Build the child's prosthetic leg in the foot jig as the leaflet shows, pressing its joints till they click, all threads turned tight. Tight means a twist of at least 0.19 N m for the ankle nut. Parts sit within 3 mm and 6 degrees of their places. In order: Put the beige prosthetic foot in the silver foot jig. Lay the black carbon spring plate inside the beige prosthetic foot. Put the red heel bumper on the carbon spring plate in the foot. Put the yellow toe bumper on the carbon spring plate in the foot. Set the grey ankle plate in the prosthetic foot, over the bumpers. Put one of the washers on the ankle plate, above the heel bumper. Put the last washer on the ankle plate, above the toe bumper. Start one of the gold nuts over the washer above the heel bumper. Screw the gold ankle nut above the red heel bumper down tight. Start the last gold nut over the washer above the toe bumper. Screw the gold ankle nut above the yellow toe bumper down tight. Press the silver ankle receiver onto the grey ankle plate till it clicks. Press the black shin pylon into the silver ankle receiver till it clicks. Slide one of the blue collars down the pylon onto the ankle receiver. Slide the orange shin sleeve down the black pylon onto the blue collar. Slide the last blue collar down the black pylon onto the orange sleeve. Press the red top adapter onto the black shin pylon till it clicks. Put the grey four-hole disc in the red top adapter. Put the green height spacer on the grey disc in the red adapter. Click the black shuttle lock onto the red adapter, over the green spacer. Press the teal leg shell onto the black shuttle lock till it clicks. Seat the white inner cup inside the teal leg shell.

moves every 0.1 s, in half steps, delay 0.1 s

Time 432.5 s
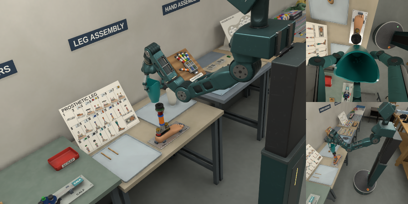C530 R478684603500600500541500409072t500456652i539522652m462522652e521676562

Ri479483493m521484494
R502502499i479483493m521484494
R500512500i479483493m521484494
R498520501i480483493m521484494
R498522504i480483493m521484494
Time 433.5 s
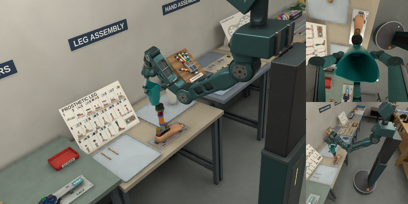C530 R478689604500600500541500409072t500456652i539522652m462522652e523679561

Ri480483493m521484494
Ri480483493m521484493
Ri480483493m521484493
Ri480483493m521484493
R502500503500498500500i480483493m520484494
R508504514i480483493m520484494
R516508523500496500500i480482493m520484494
R523510530500496500500i480482493m520484494
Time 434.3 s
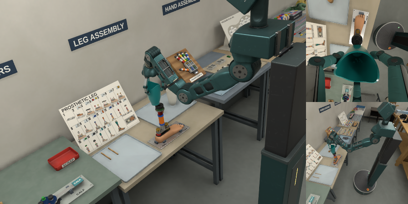C530 R479690606500600500543500410072t500456652i539522652m462522652e524679562

R523512530501496502500i480482493m520484494
R515514519i480482493m520484494
R506514508500498500500i480482493m520484494
R501514502i480482493m520484494
R500512500i480482493m520484494
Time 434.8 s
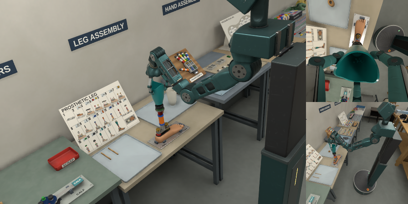C530 R483694611499600500545500411072t500456652i539522652m462522652e528682564

R500506500i480482493m520484494
Ri480482493m520484494
Ri480482493m520484494
Ri480482493m520484494
R500500500t500525493i472478488m528480489
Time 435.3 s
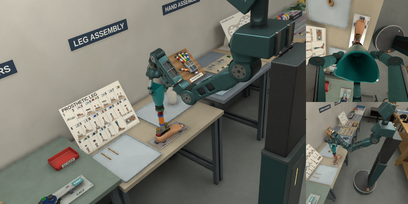C530 R483695611499600500545500411072t500456652i539522652m462522652e528682564

R500506500t500535487i461472479m539474480
R502512499i460472478m540473479
R502514499t500535486i461472478m540473479
R502520499i461472478m540473479
R500526500i461472479m540473480
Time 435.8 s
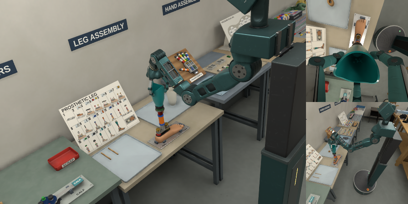C530 R483696611499600501545502411071t500457651i538522651m462522652e529683563

R500532500t500535487i461472479m540473480
R500538500t500534488m542476479
R500542500
hold
hold
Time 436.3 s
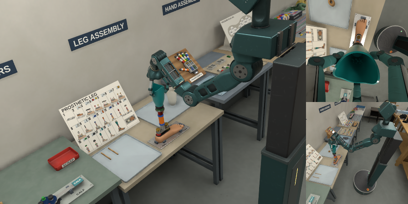C530 R483697611498600502545503411070t500457651i538522651m462522651e529684563

R498528501
R498516501
R497506502
R498498501t500526492i467481487m533481486
Rt500509499i488493498m512493498
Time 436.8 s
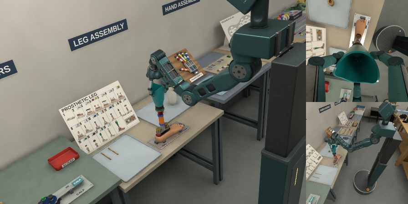C530 R482697611499600500545501411071t500456651i538522651m462522652e529683564

R502498499t500499500i500500501m500500501
Rt500499500i501500500m499500500
Rt500499500i501500500m499500500
Rt500499499i501501499m499501499
Rt500495500i504502500m496503500
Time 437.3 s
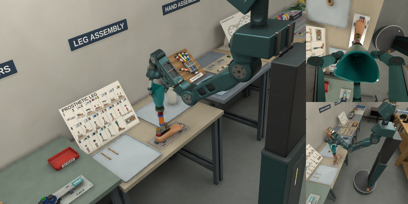C530 R483696611500600500545500411077t500453651i541523652m460523652e529683564

Rt500488501i510506500m489506500
Rt500490501i509505500m491505500
Ri505503500
Rt500499500
hold
hold
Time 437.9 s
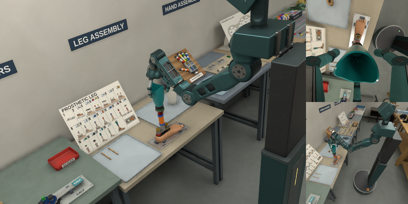C530 R483696611499600500545500411098t500443652i549528652m450529652e529683564

hold
R500482500
R500460500
R500436500
R503422500t500503500i498499500m503498500
R512432509500502500500t500508500i490494500m510494500
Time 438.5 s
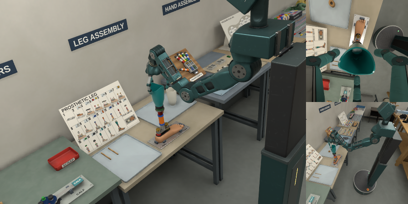C530 R483686611499600500545501411098t500443652i549528652m450529652e525675567

R526452520500506500500t500502500i498499500m502499500
R548468539500508500500
R569478556499512498500
R580488564499514498500
R582500566500514500500
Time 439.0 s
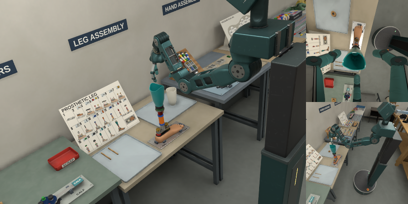C530 R495675621500600500538500408092t500446652i547527652m453527652e530670577

R579518563500514500500
R577534559500516500500
R571546556502516499500
R567556554502514499500
R566562552500514500500
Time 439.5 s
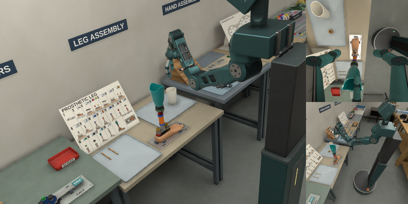C530 R516683638500600500525500403092t500445652i547527652m453527652e544676583

R565566551500514500500
R561570549502514499500
R557574547502514499500
R553578542500514500500
R549582538501514502500
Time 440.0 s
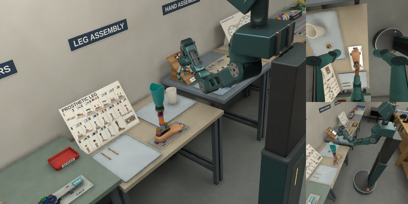C530 R533702651500600500512500401092t500445652i547527652m453527652e556683583

R545586536503514500500
R544588534502514499500
R541588534502514499500
R540588532502514499500
R539584531500514500500
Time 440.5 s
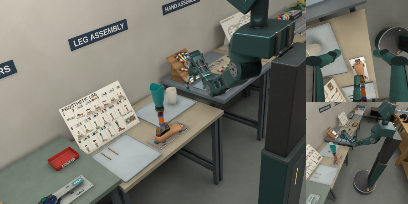C530 R545727661500600500498500400092t500445652i547527652m453527652e563687583

R534574527501512502500
R523550520503508500500
R514530512502504499500
R506514505502502499500
hold
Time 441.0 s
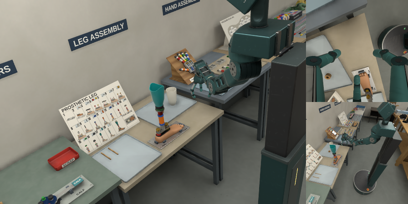C530 R552742666500600499490499400092t500445652i547527652m453527652e566685585

hold
hold
hold
hold
B503500500
B511500500
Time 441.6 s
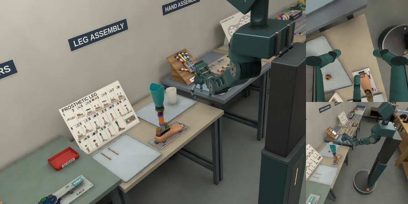C530 R552742667500600500490500400092t500445652i547527652m453527652e565685585

B523500500
B536500500
B546500500
B554500500
B559500500
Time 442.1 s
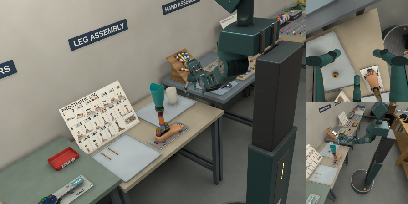C530 R537742681500600500490500400092t500445652i547527652m453527652e551685599

B563500500
B563500500
B561500500
B557500500
B550500500
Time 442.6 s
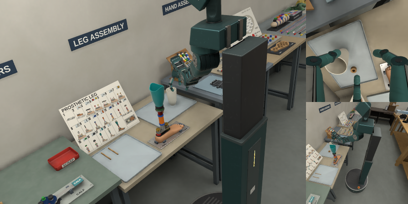C530 R513742705501600500490500400092t500445652i547527652m453527652e527685623

B541500500
B530500500
B518500500
B507500500
hold
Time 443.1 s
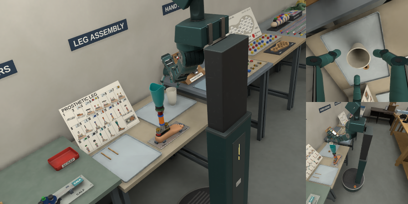C530 R503742716501600500490500400092t500445652i547527652m453527652e516685633

hold
hold
hold
hold
hold
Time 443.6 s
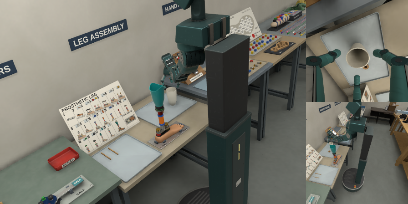C530 R503742715500600500490500400092t500445652i547527652m453527652e517685633

hold
hold
hold
hold
R498510497
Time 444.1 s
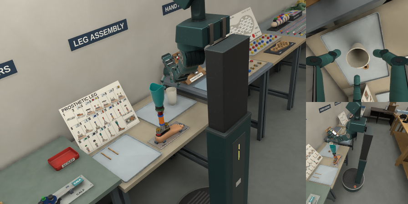C530 R503742715500600500490500400092t500445652i547527652m453527652e517685633

R495520494
R494532492
R494538492
R498534494500502500500
R499522498
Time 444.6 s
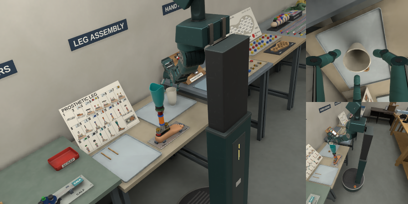C530 R502750713500600500490500401092t500445652i547527652m453527652e516686632

R500510500
R500502500
hold
Rt500503500i497498500m503498500
Rt500508500i492496500m508496500
Rt500512500i489494500m511494500
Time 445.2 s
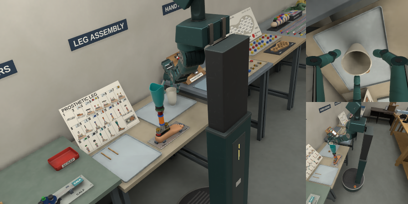C530 R502751713500600500489500401089t500447652i546526652m454527652e516686632

Rt500512500i489494500m511494500
Rt500512500i490494500m510494500
Rt500501500i498499500m503498500
Rt500505498i493496498m508495498
Rt500510497i487492496m514492496
Ri486492497
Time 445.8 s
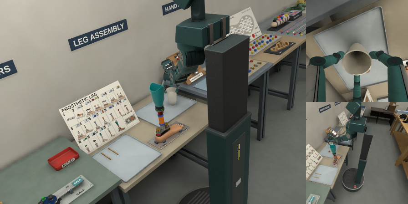C530 R502751713500600500489500401070t500456652i537521652m462522652e516686632

hold
hold
R497480500
R492460499500498500500
R475440497500496500500
R455426494500496500500
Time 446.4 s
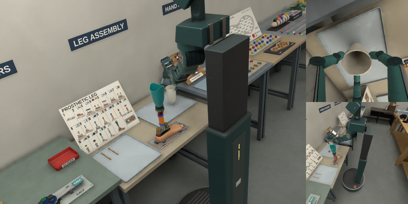C530 R500743713500600500491500400070t500456652i537521652m462522652e515686632

R439418494500494500500
R433416492498492501500
R431414490498494501500
R434416490500494500500
R433416489500492500500
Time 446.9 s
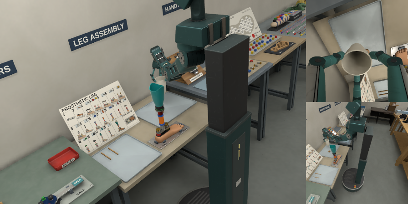C530 R482720711500600500497500400070t500456652i537521652m462522652e506680634

R432416484499492498500
R433418479499494498500
R433420476500494500500
R434420473498492501500
R435420469498492501500
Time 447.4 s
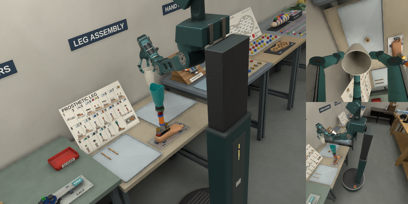C530 R463698705500600500504500400070t500456652i537521652m462522652e494668635

R436422466500494500500
R436422463500494500500
R437422461500492500500
R435424459500492500500
R436426453500492500500
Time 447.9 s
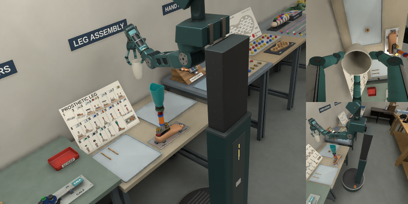C530 R446676695500600500510500401070t500456652i537521652m462522652e481654633

R438428449498492501500
R440432445498494501500
R441436440500494500500
R441440434500492500500
R442442431500492500500
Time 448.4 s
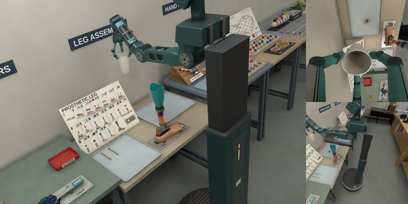C530 R429658679500600500517500402070t500457652i537521652m462522652e470641626

R447448432500494500500
R454454437500494500500
R467468455
R479480473498498501500
R491492489
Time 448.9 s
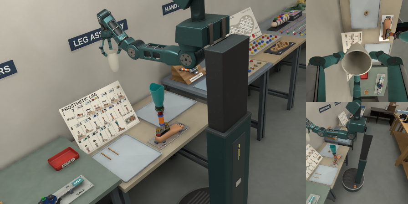C530 R418648664500600500522500402070t500457652i537521652m462522652e463633618

hold
hold
B499500500
B494500500
B485500500
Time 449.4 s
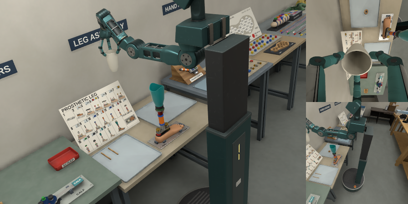C530 R418648664500600500522500402070t500457652i537521652m462522652e463632617

B473500500
B463500500
B454500500
B447500500
B440500500
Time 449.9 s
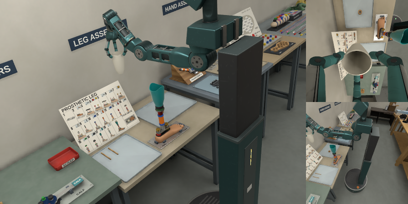C530 R433647649500600500522500402070t500457652i537521652m462522652e478632602

B437500500
B435500500
B434500500
B436500500
B440500500
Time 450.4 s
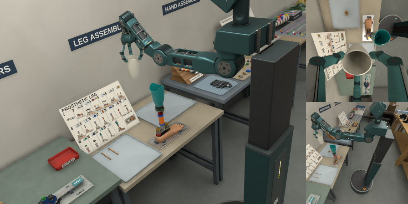C530 R459647623499600500522500402070t500457652i537521652m462522652e504632577

R498500501 B445500500
B452500500
Ri487492497m513491497 B461500500
Ri487492497m513491497 B471500500
Ri487492497m513491497 B481500500
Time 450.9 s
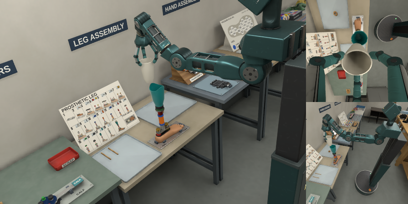C530 R477647606499600500522500402070t500457652i537521652m462522652e521632560

Ri487492497m513491497 B492500500
Ri487492497m513491497
Ri487491497m513491497
Ri487491497m513491497
Ri487491497m513491497
